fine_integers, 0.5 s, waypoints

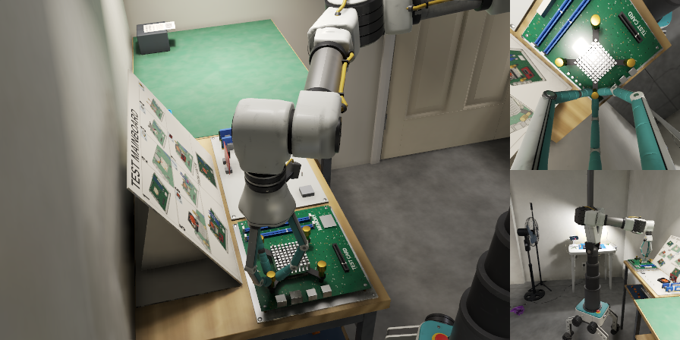R 422 301 56, 0 0 -100, -76 65 0, 10, tips 0 -11 198, 10 6 199, -9 6 198. Camera 211 796 681, 33 -73 -60, -92 -38 -6
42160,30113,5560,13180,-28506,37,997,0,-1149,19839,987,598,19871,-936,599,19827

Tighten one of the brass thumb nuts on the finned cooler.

42143,30137,5675,-4291,-31088,32,574,0,445,19247,-1007,-583,18974,913,-596,18978
